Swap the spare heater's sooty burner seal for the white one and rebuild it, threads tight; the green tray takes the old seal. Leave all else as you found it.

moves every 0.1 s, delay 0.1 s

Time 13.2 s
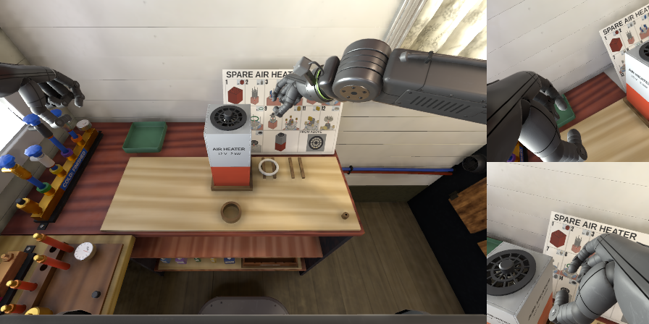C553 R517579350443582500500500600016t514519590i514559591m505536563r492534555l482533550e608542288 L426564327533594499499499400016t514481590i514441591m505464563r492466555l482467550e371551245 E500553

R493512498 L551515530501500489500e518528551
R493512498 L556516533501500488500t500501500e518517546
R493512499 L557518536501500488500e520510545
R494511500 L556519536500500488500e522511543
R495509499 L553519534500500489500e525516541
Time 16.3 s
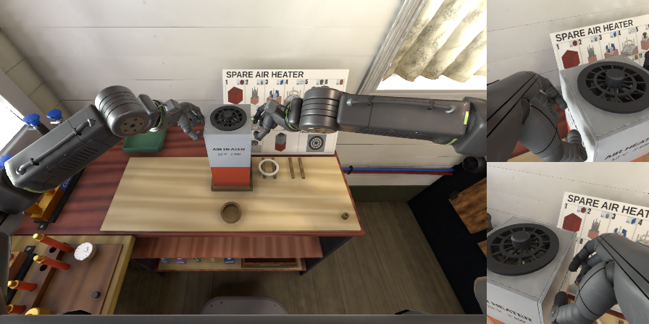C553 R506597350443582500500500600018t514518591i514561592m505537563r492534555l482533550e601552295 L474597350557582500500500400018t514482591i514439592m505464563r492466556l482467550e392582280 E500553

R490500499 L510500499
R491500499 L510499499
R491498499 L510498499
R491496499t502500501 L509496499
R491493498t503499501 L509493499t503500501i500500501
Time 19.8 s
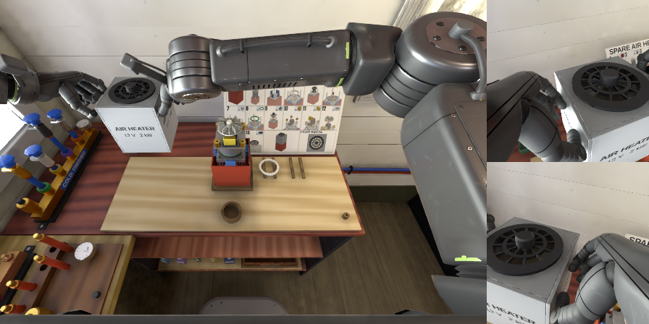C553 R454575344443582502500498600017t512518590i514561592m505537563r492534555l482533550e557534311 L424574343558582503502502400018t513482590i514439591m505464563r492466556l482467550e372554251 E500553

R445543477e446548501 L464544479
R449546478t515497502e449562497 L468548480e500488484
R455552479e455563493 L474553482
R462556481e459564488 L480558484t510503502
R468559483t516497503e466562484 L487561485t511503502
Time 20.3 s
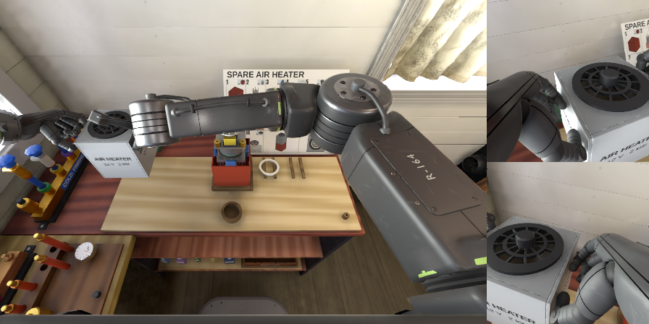C553 R437593337443582502500498600017t512518590i514561591m505537563r492534555l482533550e539552312 L407593336558582503502502400018t513482590i514439591m505464563r492466556l482467550e371548239 E500553

R474559485e472560481 L493561487
R479557487e476553480 L498559489
R483551489i500503502e481548479 L502555492
R487545492t517496502e484540480 L506549494
R490537494e486533482 L509541496
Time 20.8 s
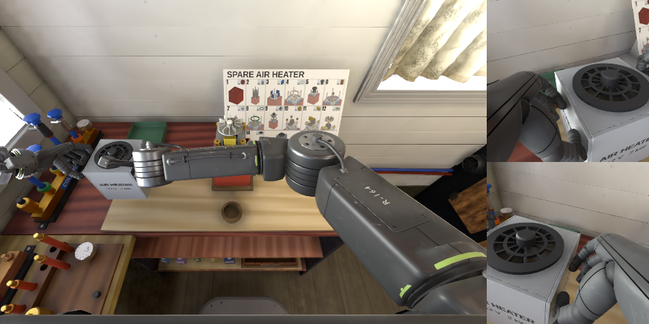C553 R430616334443582501500498600017t513519590i514561592m505537563r492534555l482533550e532575306 L400615333557582503502502400018t514482590i514439591m505464563r492466556l482467550e371551239 E500553

R491529495e488528483 L510533497t511504503i500500502
R492522495e489522485 L512526497
R492516496t517497502e489516487 L512519497
R494510496 L511513497
R495505496 L509508497
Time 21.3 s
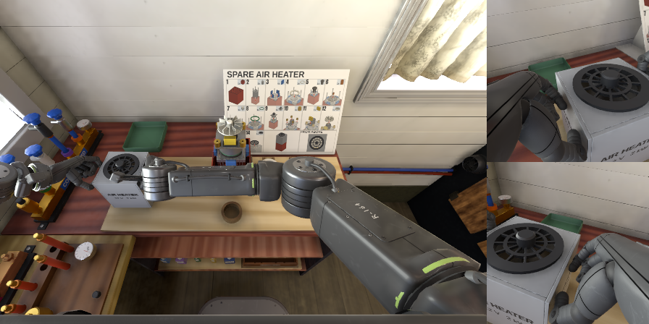C553 R430627333443582501499498600018t513518590i514560592m505537563r492534555l482533550e531587301 L400627332557582503502502400018t513482590i514440592m505464563r492466556l482467550e371555243 E500553

R499502496 L506505498
R503501497 L502503498t512503503
R507498498t515498502i500500499 L498500499t512503502i500498501
R509494498i500498499 L494496498t512502502
R509493498t508499501i500498498 L493494498t510501501i500500499
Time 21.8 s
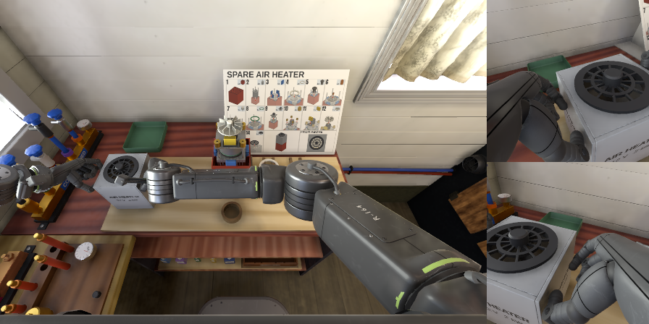C553 R431628333442582501499498600021t521516592i514563593m505537563r492534555l482533550e532588300 L399628332557582502500502400020t516484592i514439593m505464563r492466556l482467550e371556244 E500553

Rt504500501i500498499 Lt507500500
Rt500501500 Lt502499500
Rt497501500 Lt499498499i500500499
Rt492502499 Lt494498499
Rt490502498 Lt492498498
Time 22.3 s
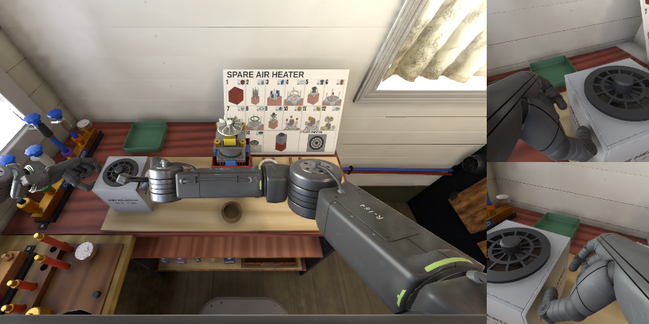C553 R433627333443582502499498600020t524516592i514561591m505537563r492534555l482533550e534588301 L397627332557582502501502400020t523484592i514439592m505464563r492466556l482467550e371556243 E500553

Rt491501498 Lt492499499
Lt495499499
hold
Rt499500500 L502499500
hold
hold
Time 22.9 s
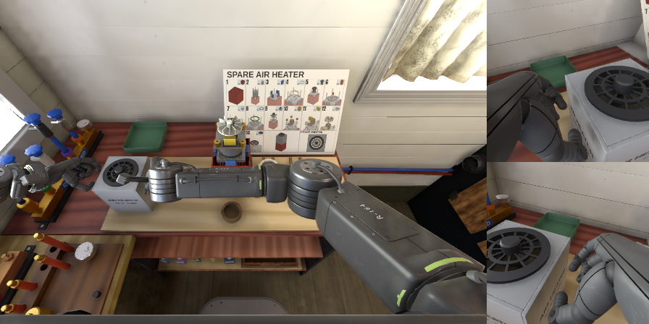C553 R433627333443582502499498600018t514518590i514561591m505537563r492534555l482533550e534588301 L397627332557582502501502400018t514482591i514439591m505464563r492466556l482467550e371556243 E500553

hold
hold
R504483499t500503500i500498500 L501489499t500497500i500502500
R509466499499500500500t500508498i501493498m500500499r500500499l500500499e508485510 L500478499t500492498i501507498m500500499r500500499l500500499
R516448500t500502500i500498500m499500500r500501500l500499500e515473517 L500465500499500500500t500498500i500502500m500500499r499500500l500501500
R524439499498500500500t501505498i501494498m500500499e521458523 L503458500t500495498i501505498r500500499
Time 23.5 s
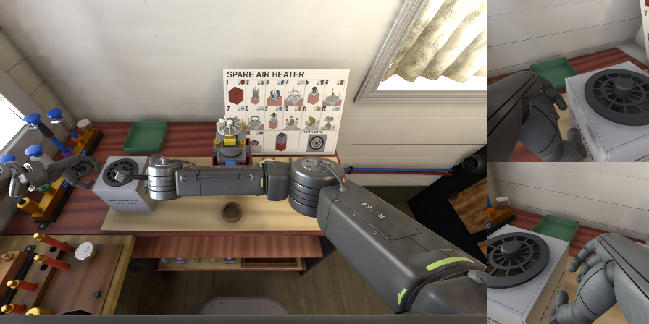C553 R434623333443582501500498600015t514520590i514559591m505537562r492534555l482533550e535587302 L397625332557582502501502400014t514479590i514442591m505463562r492466555l482467550e371555243 E500553

R537439498498500499500t502513495i503487494m500500498r500500498l500500498e532445526 L512456500499501500500t501487495i502513495m500500498r500500498l501500498
R550445496499500497500t500499500i500499500m501500500r500499500l500501500e542439524 L523459501499501500500t500501500i500501500m500500501r500500501l501500500
R561453495499500495500t500496502i499504503m500500501r500500501l500500501e551432519 L535468500t500504502i499496503r500500501
R567459495500500494500i498508504e558433512 L545477500l500500501
R571464496499500494500e560434503 L551485500500498500500e500502503
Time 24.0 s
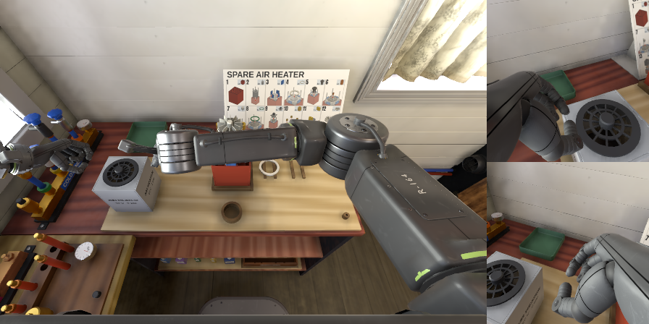C553 R448601332444583500500499600007t514525589i515553590m506536562r492533555l482533549e549567312 L402609333557582500500500400006t514474589i515447590m505464562r492466555l482467550e371550239 E500553

R573469498499499494500e565447495 L553490500500496501500i500499500e500504504
R575476504499496495500e571464486 L554491500500493501500t500501500
R576486510499493496500e575487479 L555494500499491502500
R577493515500491497500e576499472 L556494502500490502500
R577497519500490498500e575500465 L555495503500489503500
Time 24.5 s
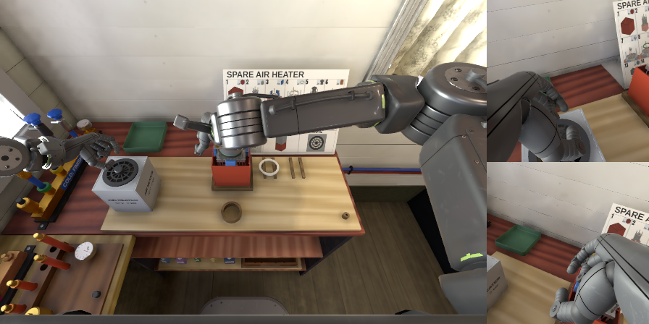C553 R477590333450587499497500600012t514522591i515556591m505537562r492534556l482532550e576548310 L423605333556583503506499400012t514478590i514443592m505464563r492466555l482467550e371551241 E500553

R574502524500489498500 L555495503500488503500
R566505532500488498500 L554495503500487503500
R549511546500486499500 L553494503501487503500
R531518559500485499500 L553495503501487503500
R516524567501484500500 L553495503500488503500
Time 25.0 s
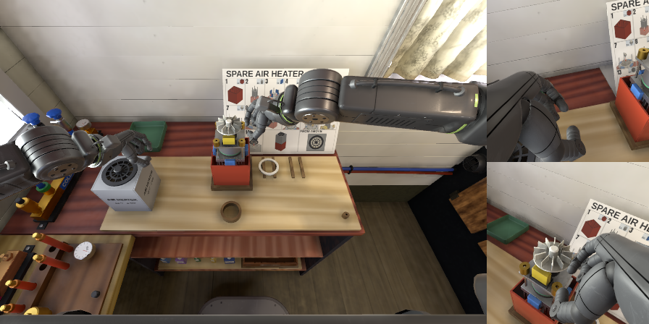C553 R504590344454588491481500598012t514522591i515556591m505537562r492534556l482532550e600548297 L444603334551586510522499402012t514478590i514443592m505464563r492466555l482467550e373562254 E500553

R507526568501485500500e471515520 L553496503500488503500e533538556
R499524557 L552496502500489503500e536527557
R491520541 L550496502500490502500e536502559
R483513515501504500500 L545496505500495502500e530487553
R477506494501512499500 L538497510500502502500e527480544
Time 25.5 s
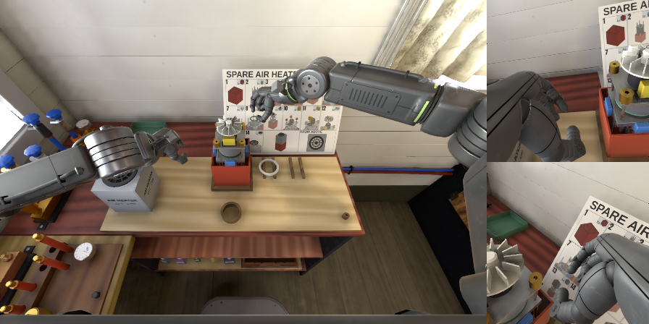C553 R508600368456588482464501593012t514522591i515556591m505537562r492534556l482532550e591554302 L465602336545587518537500407012t514478590i514443592m505464563r492466555l482467550e385575275 E500553

R477502482501518499500 L531498515500508502500e518482531
R480499480501519500500 L525498517500512501500e514487521
R486499486501515500500 L520498517500515500500e509491513
L517498516500517500500
L514498514500517500500
